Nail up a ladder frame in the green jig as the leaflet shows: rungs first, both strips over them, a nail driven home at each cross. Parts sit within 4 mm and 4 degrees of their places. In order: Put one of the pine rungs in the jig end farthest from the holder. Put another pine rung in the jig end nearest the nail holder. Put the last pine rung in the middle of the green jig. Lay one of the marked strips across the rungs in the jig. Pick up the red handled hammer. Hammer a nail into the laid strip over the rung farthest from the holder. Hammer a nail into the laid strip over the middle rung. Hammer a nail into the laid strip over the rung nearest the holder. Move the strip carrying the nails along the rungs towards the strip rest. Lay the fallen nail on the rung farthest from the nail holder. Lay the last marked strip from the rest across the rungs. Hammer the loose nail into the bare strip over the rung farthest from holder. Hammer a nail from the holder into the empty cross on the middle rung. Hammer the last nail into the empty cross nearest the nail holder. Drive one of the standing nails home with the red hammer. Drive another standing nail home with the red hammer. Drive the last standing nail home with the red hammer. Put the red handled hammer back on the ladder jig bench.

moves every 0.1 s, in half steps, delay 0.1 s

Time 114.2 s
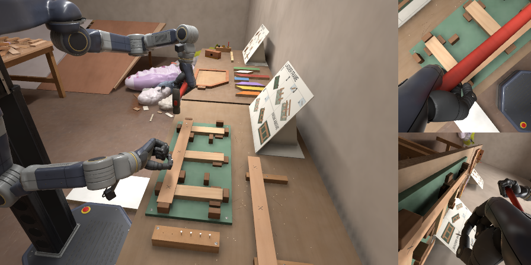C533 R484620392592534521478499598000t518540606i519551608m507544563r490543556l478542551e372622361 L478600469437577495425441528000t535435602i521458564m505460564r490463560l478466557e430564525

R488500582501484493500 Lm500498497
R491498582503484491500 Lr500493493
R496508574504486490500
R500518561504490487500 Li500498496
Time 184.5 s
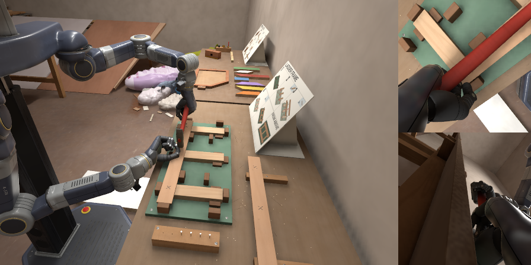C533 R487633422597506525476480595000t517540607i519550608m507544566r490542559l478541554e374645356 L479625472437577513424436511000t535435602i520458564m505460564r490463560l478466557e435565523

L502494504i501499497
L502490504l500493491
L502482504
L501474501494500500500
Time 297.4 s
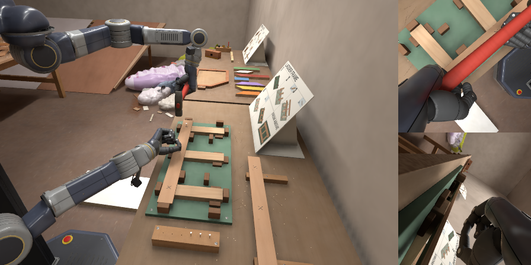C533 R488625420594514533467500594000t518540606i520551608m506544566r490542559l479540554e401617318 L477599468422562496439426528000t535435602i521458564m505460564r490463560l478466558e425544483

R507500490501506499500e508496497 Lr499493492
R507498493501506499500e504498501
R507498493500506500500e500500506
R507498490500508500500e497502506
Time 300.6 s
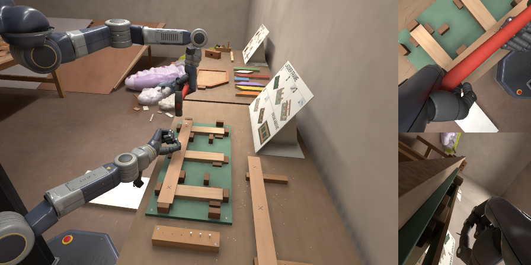C533 R487626423592511537463497593000t518540606i520551608m506544566r490542559l479540554e401617320 L477599468422562496439426528000t535435602i521458564m505459564r490463560l478466557e425544483

R496500499
hold
Lr500493492
hold
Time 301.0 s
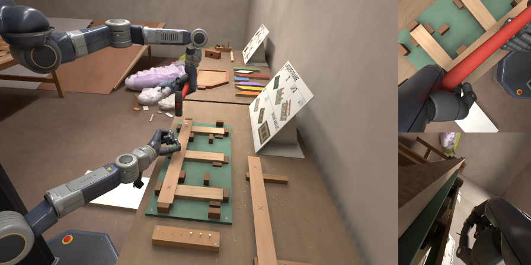C533 R487626423592511538462497592000t518540606i520551608m506544566r490542559l479540554e401617320 L477599468422562496439426528000t535435602i521458564m505459564r490463560l478466557e425544483

hold
R499506499503500500500
R497514497504500498500
R497514497504500498500 Lm500500498
R498510496504502498500
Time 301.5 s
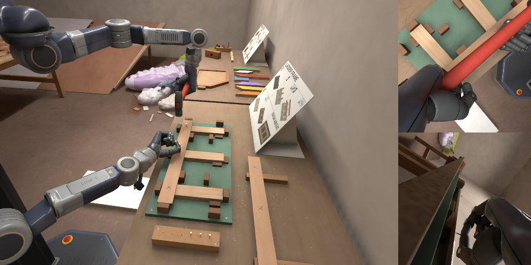C533 R487629423592510538462495592000t518540606i520551608m506544566r490542559l479540554e399618322 L477599468422562496439426528000t535435602i521458564m505460564r491463560l478466557e425544483

R497508497 Lr499493492
R497506497
R500502497
R499502499 Li499499497
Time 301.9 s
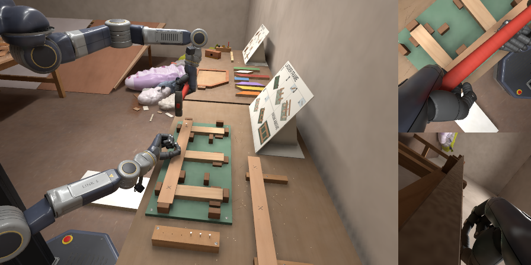C533 R487631423592509538463494593000t518540606i520551608m506544566r490542559l479540554e396619324 L477599468422562496439426528000t535435602i521458564m505460564r490463560l478466557e425544483

R496502499
R497502497
R497504497
R496506496 Lm500499497
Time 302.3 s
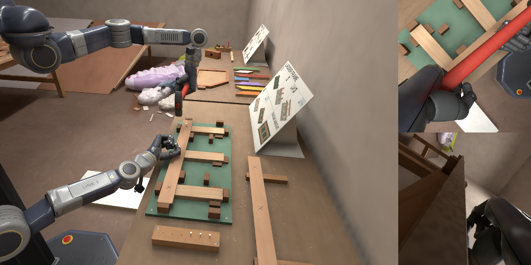C533 R487631423592508538463494593000t517540606i520551608m506544566r490542559l479540554e396619324 L477599468422562496439426528000t535435602i520458564m505460564r490463560l478466557e425544483

R497506494t501503499i500496497 Li501499496
R497506494m500500499l500501499
Rt502504498i501495496r500501499 Lm500499498
R497504497t502505498m500500498r499501498l500501499
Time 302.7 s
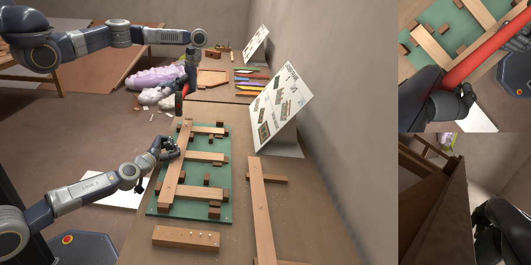C533 R487632423592509538463494593000t517540606i519551608m506544566r490542559l479541553e396619324 L477599468422562496439426528000t535435602i521458564m505460564r490463560l478466557e425544483

Ri501494496l500500499
R498502496m500501498l500500499
Rt501506497r500501499
hold
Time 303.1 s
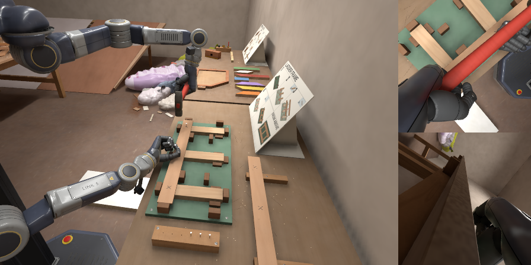C533 R487633422592509538463494593000t518540607i519551608m507545563r490542557l478541552e395619324 L477599468422562496439426528000t535435602i521458564m505460564r490463560l478466557e425544483

hold
R499500499
hold
R500500500
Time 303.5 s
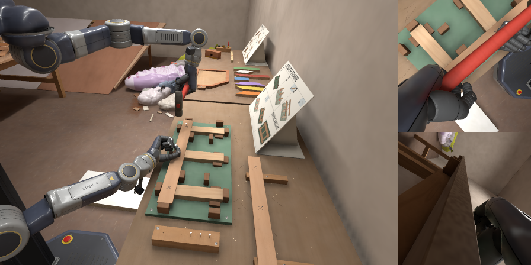C533 R487633423592509538463494593000t517540607i519551608m507545563r490543557l478541552e396619324 L477599468422562496439426528000t535435602i521458564m505460564r490463560l478466557e425544483

hold
R497500500 Lm500498498
Rt501507496r500500499l500501499 Li500498497
hold
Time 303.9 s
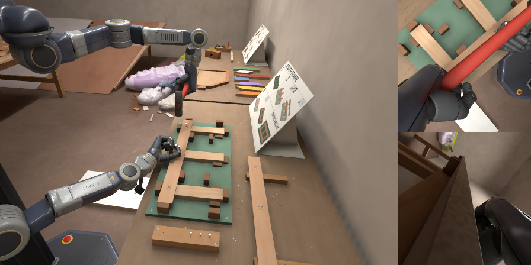C533 R487633423592509538463494593000t517540607i519551608m507545563r490543557l478541552e396619325 L477599468422562496439426528000t535435602i521458564m505460564r490463560l478466557e425544483

Lm500499498
hold
hold
R499500499
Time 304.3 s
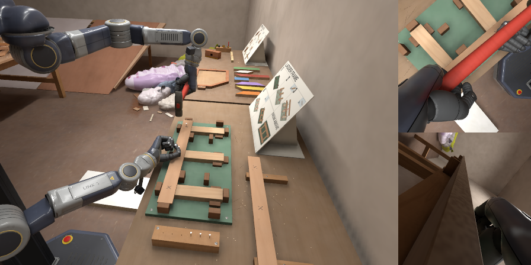C533 R487633423592509538463494593000t517540606i519551608m507545563r490543556l478542551e396619325 L477599468422562496439426528000t535435602i521458564m505459564r490463560l478466557e425544483

Rt501505497i501495497 Li500499497
Rt501506497 L497494500494500497500
Ri501494497
Lr499493492
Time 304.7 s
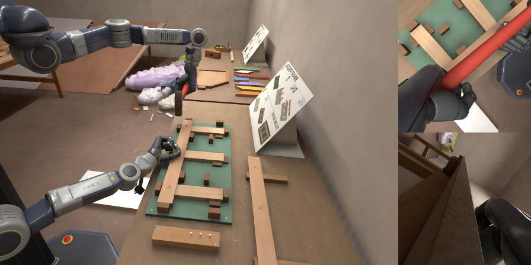C533 R487633423592509538463494593000t517541606i519551608m507545563r490543556l478542551e396619325 L477598468422563495439426528000t535435602i521458564m505459564r490463560l478466557e424544483

hold
Li500499496
hold
hold
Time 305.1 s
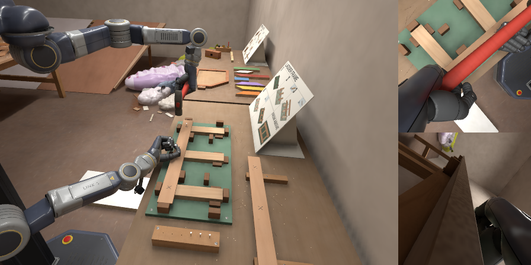C533 R487633423592509538463494593000t517540607i519551608m507545563r490543556l478542551e396619325 L477598468422563495439426528000t535435602i521458564m505459564r490463560l478466557e424544483

hold
L497496497m500500497
hold
R500498497
hold
